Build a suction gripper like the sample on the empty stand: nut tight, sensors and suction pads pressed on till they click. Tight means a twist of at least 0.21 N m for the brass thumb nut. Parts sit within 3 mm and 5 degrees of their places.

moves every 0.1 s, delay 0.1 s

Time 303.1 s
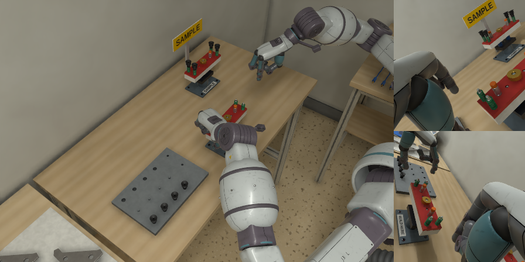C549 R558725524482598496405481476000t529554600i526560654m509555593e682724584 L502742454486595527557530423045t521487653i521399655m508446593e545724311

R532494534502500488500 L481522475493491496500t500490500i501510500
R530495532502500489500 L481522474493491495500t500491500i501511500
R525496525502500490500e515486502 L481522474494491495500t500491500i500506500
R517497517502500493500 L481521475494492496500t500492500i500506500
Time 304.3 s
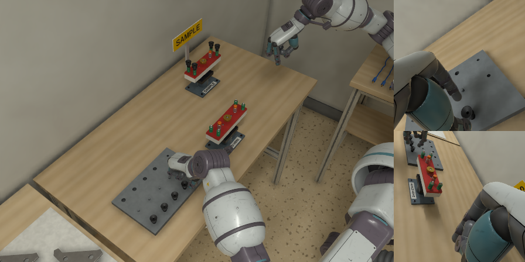C549 R574722539500600500403500476000t529554600i526560654m509555593e693718586 L484766428498600503580504441021t521471653i523414655m508446593e549729306

hold
hold
hold
L501507501
L502513501500501500500
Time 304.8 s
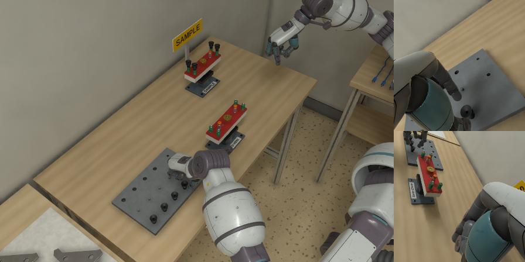C549 R574722539500600500403500476000t529554600i526560654m509555593e693718586 L484767428498600503580504441021t521471653i523414655m508446593e549729306

L501514501
L500511500
L500507500
hold
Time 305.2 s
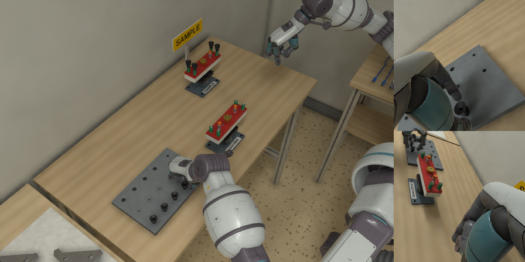C549 R574722539500600500403500476000t529554600i526560654m509555593e693718586 L484772428498600503580503440021t521471653i523414655m508446593e550730306

hold
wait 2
Lt500498500i500502500
Lt500495500i500505500
Lt500495500i500505500
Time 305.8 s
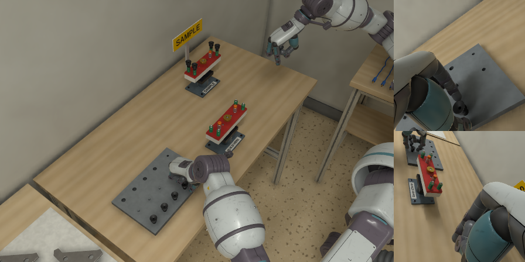C549 R574722539500600500403500476000t529554600i526560654m509555593e693718586 L484772428498600503580504440018t521469653i523416655m508446593e550730306

Lt500495500i501506500
Lt500496500i501506500
Lt500496500i501506500
Lt500496500i501506500
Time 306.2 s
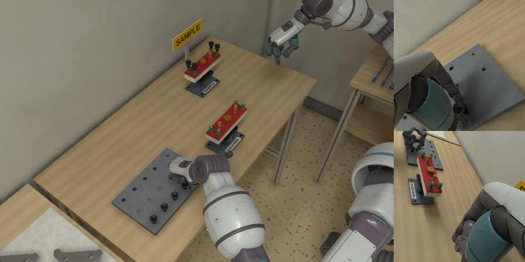C549 R574722539500600500403500476000t529554600i526560654m509555593e693718586 L484772428498600503580504440009t522464653i524423655m508446593e550730306

Lt500499499i500502499
Lt500495498i500505498m500500498
Lt501492497i501508497m500501496
Lt500491498i501509498
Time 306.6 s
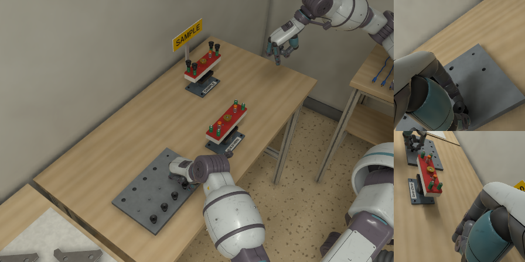C549 R574722539500600500403500476000t529554600i526560654m509555593e693718586 L484772428498600503580504440007t522462653i524424655m508446591e550730306

Lm500500496
Lm501500496
Lt501492498m501500496
Lm500500496
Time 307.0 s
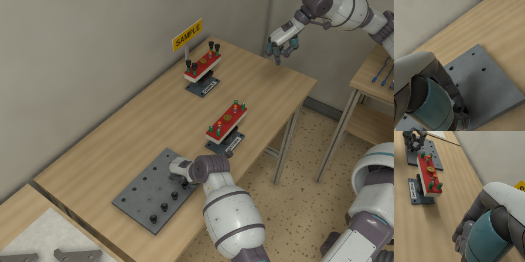C549 R574722539500600500403500476000t529554600i526560654m509555593e693718586 L484772428498600503580504440007t521462653i524424655m509446586e550730306

L500499500
L500494500m500500496
L501487501
L505478505500498500500m500500497
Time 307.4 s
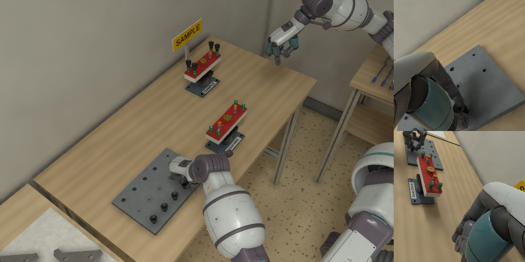C549 R573722539500600500403500476000t529554600i526560654m509555593e693718586 L484770428498600503580504440007t522462653i524424655m509446581e550729306

L509473510500495500500m500499498
L516469520500492500500
L521467528500489500500
L525467532499487500500
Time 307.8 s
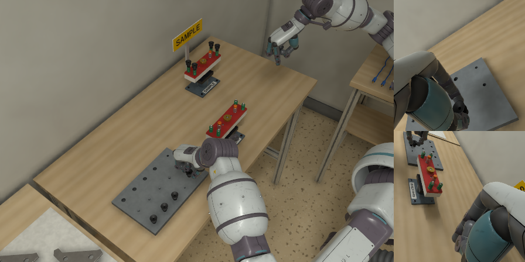C549 R574722539500600500403500476000t529554600i526560654m509555593e693718586 L491757436498600503586504450007t522462653i524424655m509445580e544723312

L526467533499487500500
L526468532499487500500
L526468532499487500500e477462538
L526468533499488500500
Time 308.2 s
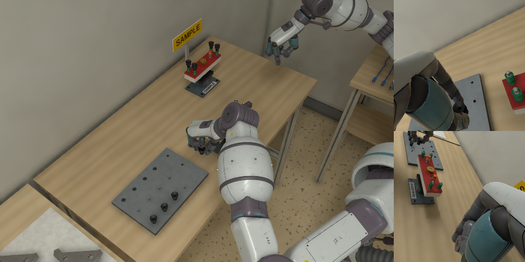C549 R574722539500600500403500476000t529554600i526560654m509555593e692718586 L501743450497600502595503468007t522462653i524424655m509445579e534707326

L526469533499488499500
L526471533500487499500
R500500500 L524478531500488500500
L516496520499492500500e492480531
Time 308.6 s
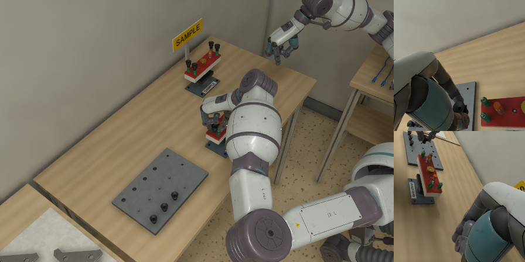C549 R574722539500600500403500476000t529554600i526560654m509555593e692718586 L512731464498600502599503486007t522462653i524424655m509445579e528689345

L506511508
L500513500
L499505499
hold
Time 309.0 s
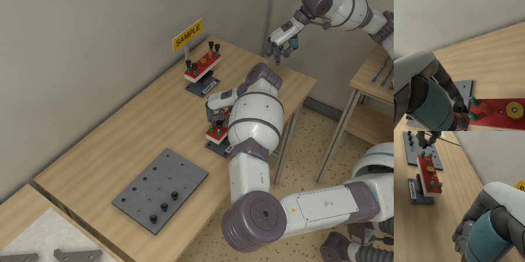C549 R573722539500600500403500476000t529554600i526560654m509555593e692718586 L514734465498600501599502488007t522462653i524424655m509445579e526688349

hold
hold
hold
L499504500
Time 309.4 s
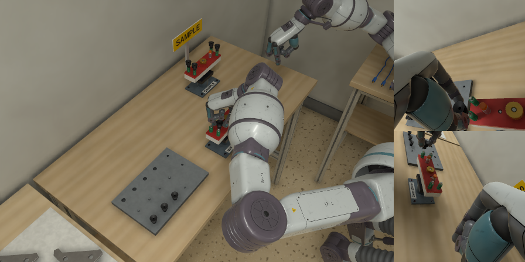C549 R573722539500600500403500476000t529554600i526560654m509555593e692718586 L514734466498600501599502488007t522462653i524424655m509445579e526688349

L498506500
L499505501501500501500
hold
L500500500500500500500
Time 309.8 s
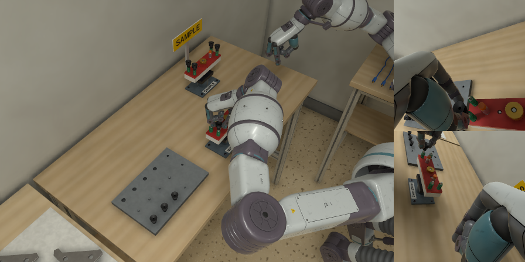C549 R573722539500600500403500476000t529554600i526560654m509555593e692718586 L513736466497600502599503488007t522462653i524424655m509445579e526689349

hold
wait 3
L501501500
L501502500
L500503500
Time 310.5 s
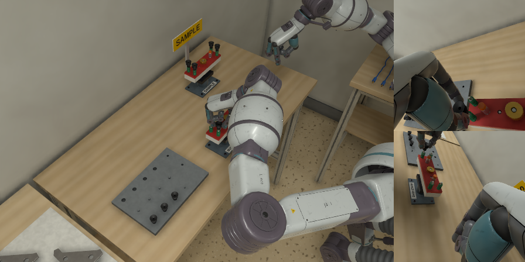C549 R573722539500600500403500476000t529554600i526560654m509555593e692718586 L514736466497600501599503488007t522462653i524424655m509445579e526689349

L500503500
L500503500
hold
hold
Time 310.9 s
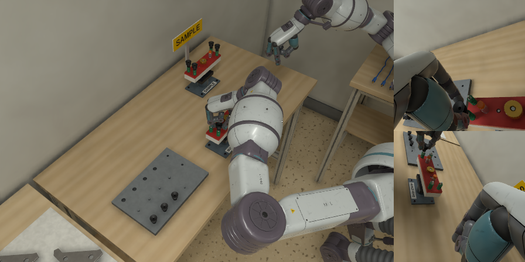C549 R573722539500600500403500476000t529554600i526560654m509555593e692718586 L514737466497600501599503488007t522462653i524424655m509445579e526689349

hold
L500501500
L500503500
L500503500
hold
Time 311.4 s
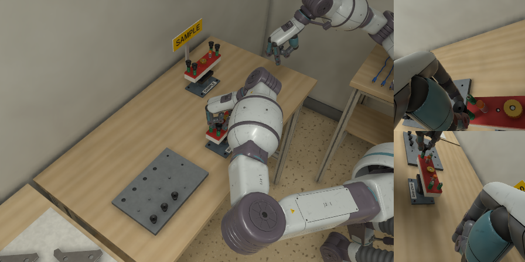C549 R573722539500600500403500476000t529554600i526560654m509555593e692718586 L514738466497600501599503488007t522462653i524424655m509445579e526690349

hold
Lt500495499i501507498m500499499
Lt500498499i500502499m500500499
Lt500501500i500499500m500501500
Lm500501501
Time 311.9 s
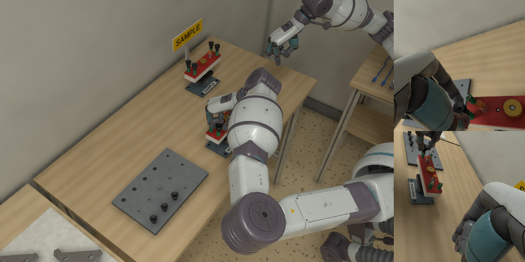C549 R573722539500600500403500476000t529554600i526560654m509555593e692718586 L514738466497600501599503488009t521463653i524424655m509445579e526690349

Lt500501500i500499500
Li500499500
Lt500503500i499497500
Lt500507500i499492500m500500502
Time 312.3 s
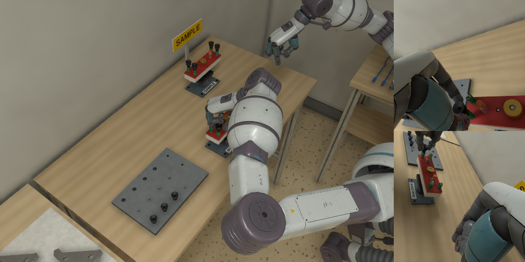C549 R573722539500600500403500476000t529554600i526560654m509555593e692718586 L514738466497600501599503488010t521464653i523422655m509445580e526690349

Lm500500506
Lm500500504
Lt500501501m500501509
Lm499500507
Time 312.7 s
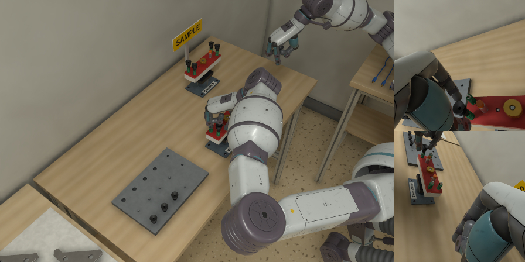C549 R573722539500600500403500476000t529554600i526560654m509555593e692718586 L514738466497600501599503488021t521471653i522414655m509446585e526690349

Lt500499500m499500506
hold
Lm500500502
hold
hold
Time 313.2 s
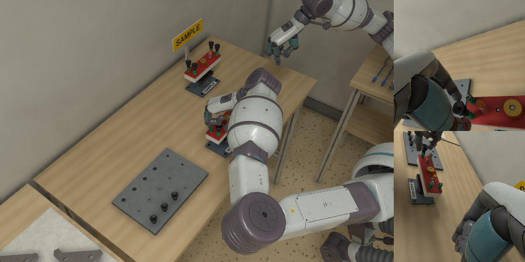C549 R573722539500600500403500476000t529554600i526560654m509555593e692718586 L514738466497600501599503488020t521470653i523414655m508446593e526690349

hold
L500499500
L500491500
L499483499499501500500
L493479491499504500500
L485482481500508500500
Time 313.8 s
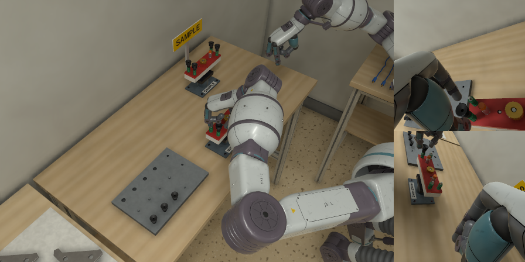C549 R573722539500600500403500476000t529554600i526560654m509555593e692718586 L513733466497600500599503487020t521470653i523414655m508446593e527689347

L478498471501512500500
L474515466501515500500
L472524464500516500500
L472525465500516500500
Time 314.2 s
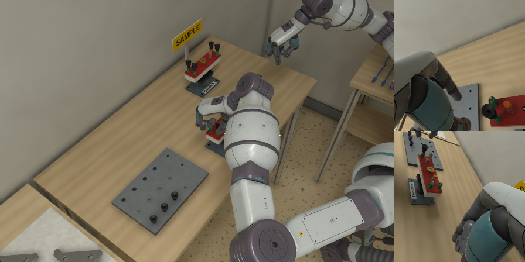C549 R573722539500600500403500476000t529554600i526560654m509555593e692718586 L504734453497600502595503468020t521470653i523414655m508446593e533703328

L473525465500516500500
L473524465500516499500
L473524464501516499500
L473524464501516500500
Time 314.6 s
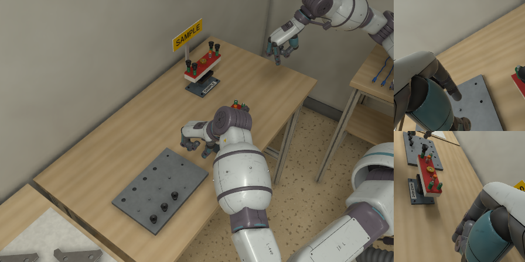C549 R574722539500600500403500476000t529554600i526560654m509555593e693718586 L492745438498600502584503446020t521470653i523414655m508446593e543720313

L473524465501516500500e522528476
L473524466500516500500e519521482
L475526468500515500500e516517486
L479527473501512500500e514513488
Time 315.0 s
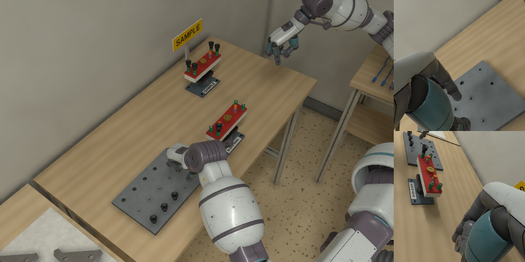C549 R573722539500600500403500476000t529554600i526560654m509555593e693718586 L480755423498600503569503428020t521470653i523414655m508446593e551731305

L487525483501507500500e510509492
L495520493500503500500
L499511499
L500505501
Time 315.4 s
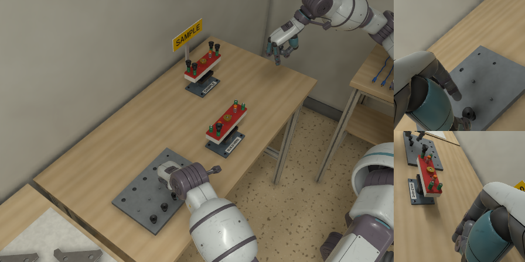C549 R573722539500600500403500476000t529554600i526560654m509555593e693718586 L476765417499600504562504422020t521470653i523414655m508446593e554733303

hold
L500500500
hold
hold
L501508501500500501500
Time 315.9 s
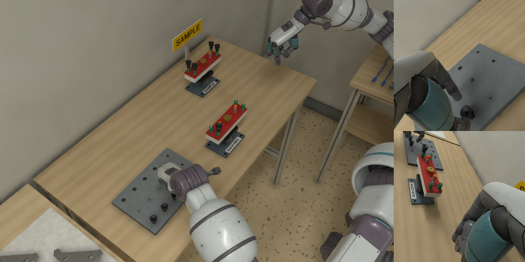C549 R573722539500600500403500476000t529554600i526560654m509555593e692718586 L476766417499600504562504422020t521470653i523414655m508446593e554733303

L501515501
L501516500
L500512500
L500507500
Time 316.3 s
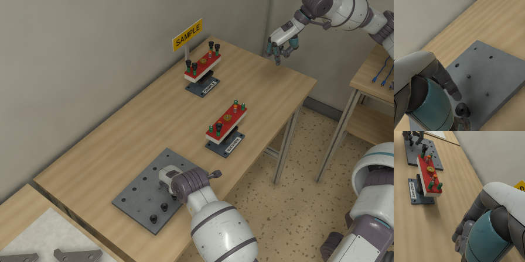C549 R573722539500600500403500476000t529554600i526560654m509555593e692718586 L476771417498600504562504422020t521470653i523414655m508446593e555734302

hold
hold
Lt500499500i500503499
Lt500496500i500507500
Li500506500
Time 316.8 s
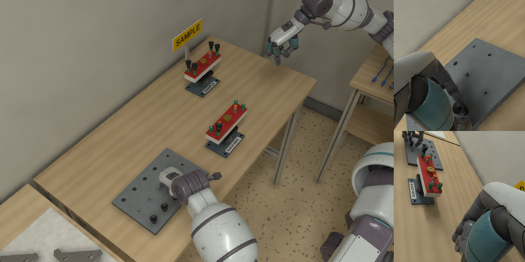C549 R573722539500600500403500476000t529554600i526560654m509555593e692718586 L476772417498600504562504422018t521469653i523415655m508446593e555734302

Lt500496500i501505500
Lt500496500i501506500
Li501506500
Lt500496500i500505500
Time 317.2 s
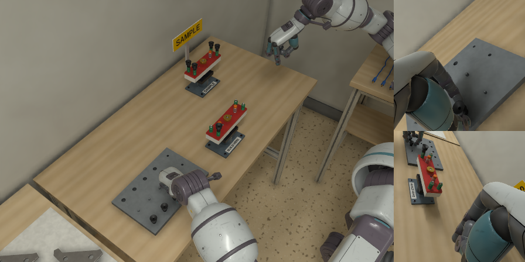C549 R573722539500600500403500476000t529554600i526560654m509555593e692718586 L476772417498600504562504422010t521464653i524423655m508446593e555734302

Lt500499500i500502499
Lt501496499i501505498m500500499
Lt501493498i502509497m500501496
Lt501491498i502509498
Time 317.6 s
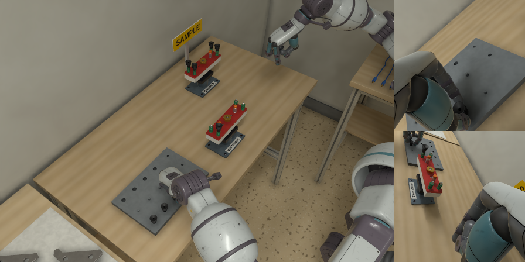C549 R573722539500600500403500476000t529554600i526560654m509555593e692718586 L476772417498600504562504422008t522464653i524425655m508446592e555734302

Li501509498m500500496
Lm500500496
Lm500500496
Lm500500496
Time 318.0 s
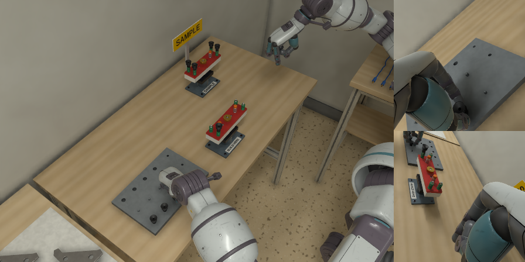C549 R573722539500600500403500476000t529554600i526560654m509555593e693718586 L476772417498600504562504422007t521463653i524425655m508446587e555734302

hold
L500494500i501509497m500500496
L500487501
L503479505500503500500m500499497
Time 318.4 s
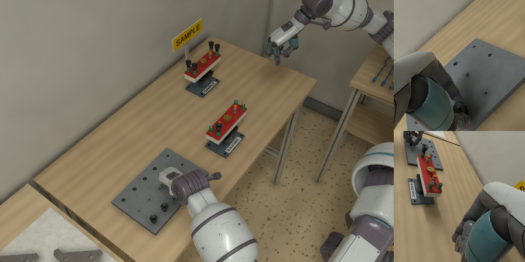C549 R573722539500600500403500476000t529554600i526560654m509555593e692718586 L476771417498600504562504422007t521463653i524425655m509446582e554734302

L508474512500507500500
L514471523500512500500
L518471531500516500500t501491498m500499498
L520472534500517500500
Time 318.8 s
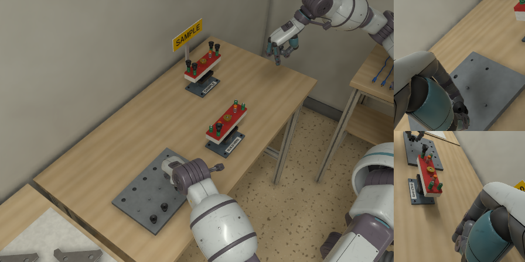C549 R573722539500600500403500476000t529554600i526560654m509555593e692718586 L480759424498600504551505414008t521463653i524425655m509445580e549729306

L520473535500518499500
L520473535500518499500
L520473535500518500500
L520473535500518500500
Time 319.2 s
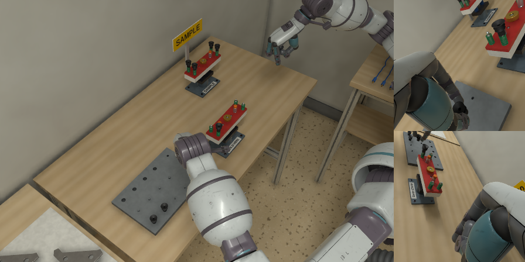C549 R573722539500600500403500476000t529554600i526560654m509555593e692718586 L489748439498600504527505404008t521463653i524425655m509445578e541718315

L521474535500518499500
L521474535500518499500e482475528
L520474535501518499500
L520475535501517499500
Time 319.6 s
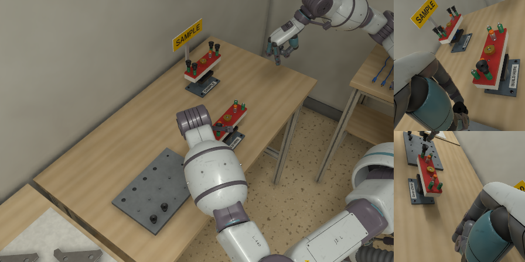C549 R574722539500600500403500476000t529554600i526560654m509555593e692718586 L498736454499600504500504400008t521463653i524425655m509445578e533707327

L520475534500517499500
L518488530500516500500
L515503526500513500500
L508515514500507499500
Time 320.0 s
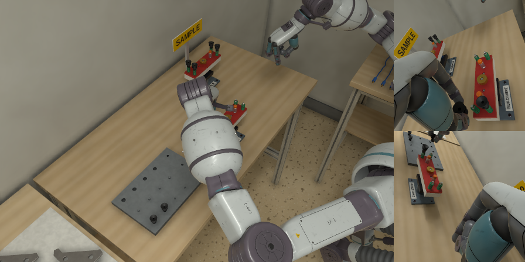C549 R574722539500600500403500476000t529554600i526560654m509555593e692718586 L506728468500600505476504403008t521463653i524425655m509445578e528697339

L502519504
L499513499
L500505499501500500500
hold
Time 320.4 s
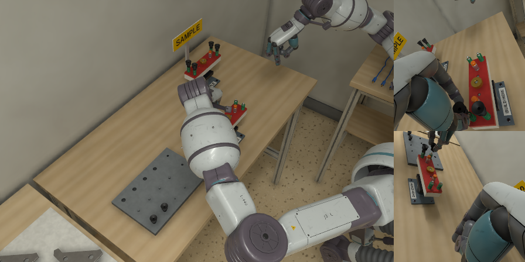C549 R573722539500600500403500476000t529554600i526560654m509555593e692718586 L507734471501600504472505404008t521463653i524425655m509445578e528698340

hold
hold
hold
L500501500499500500500
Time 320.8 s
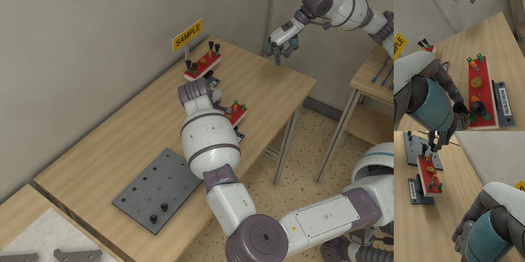C549 R573722539500600500403500476000t529554600i526560654m509555593e692718586 L507734471501600505472505404008t521463653i524425655m509445578e528698340

L500501501497500501500
L500501502496500501500
L500502502496500501500
L500502501497500501500
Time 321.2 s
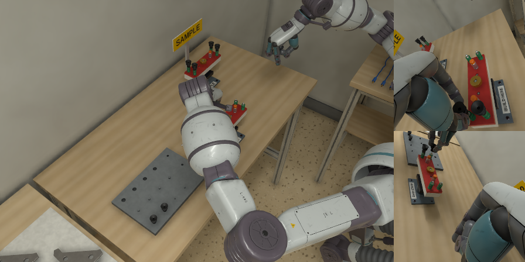C549 R574722539500600500403500476000t529554600i526560654m509555593e692718586 L507735471500600500472500404008t521463653i524425655m509445578e527697342

L500501501497500501500
L500501501498500501500
hold
hold
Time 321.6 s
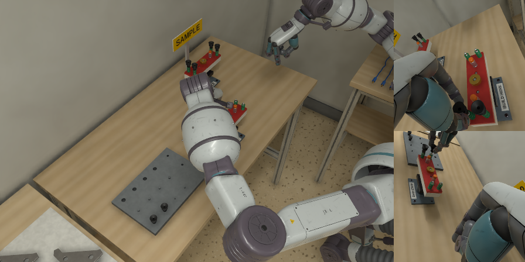C549 R573722539500600500403500476000t529554600i526560654m509555593e692718586 L507735471499600497472497404008t521463653i524425655m509445578e527695343

hold
L500500500499500500500
L500501500
L500502501
L500503500
L500503500
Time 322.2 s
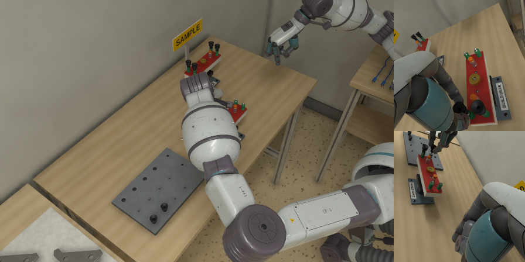C549 R573722539500600500403500476000t529554600i526560654m509555593e692718586 L507736471499600496472496404008t521463653i524425655m509445578e526695344

L500503500
hold
hold
hold
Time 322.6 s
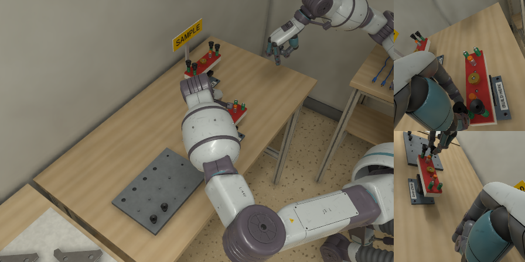C549 R573722539500600500403500476000t529554600i526560654m509555593e692718586 L507737471499600496472496404008t521463653i524425655m509445578e526695344

hold
hold
hold
L500501500
L500503500
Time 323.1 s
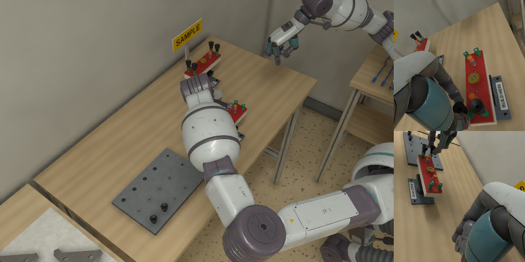C549 R573722539500600500403500476000t529554600i526560654m509555593e692718586 L507737471499600496472496404008t521463653i524425655m509445578e526695344

L501504500
L501503500
L500501500501500501500
hold
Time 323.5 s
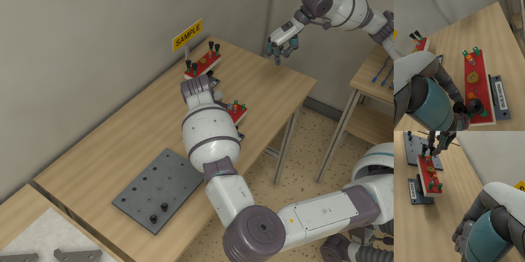C549 R573722539500600500403500476000t529554600i526560654m509555593e692718586 L507738471499600497472496404008t521463653i524425655m509445578e527696343

L500501499500500500500
Lt501494499i501505499
Lt500499500i500501500
Lt500501500i500499500
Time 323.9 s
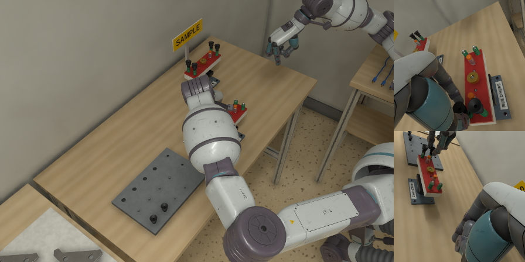C549 R574722539500600500403500476000t529554600i526560654m509555593e692718586 L507738471498600497472497404008t521463653i524425655m509445578e527696343

hold
Lt500501500i500499500
Lt500501500
L500499501t500504500i499496500
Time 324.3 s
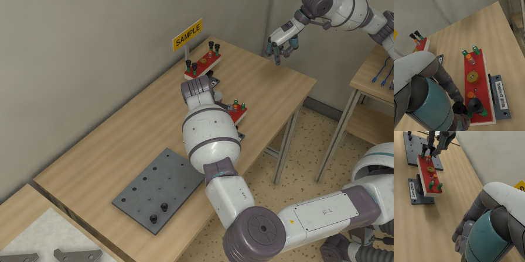C549 R573722539500600500403500476000t529554600i526560654m509555593e692718586 L507738471498600497472497404011t521465653i524423655m509445578e527696343

Lt501507500i499491500m500500502
Lm500501509
Lt500502500m500501507
Lm500499506
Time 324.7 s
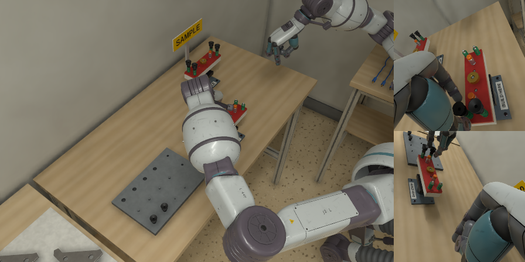C549 R573722539500600500403500476000t529554600i526560654m509555593e692718586 L507738471498600497472497404021t522471653i523415655m509446584e527696343

Lm500499505
Lm500499504
hold
Lm500500502
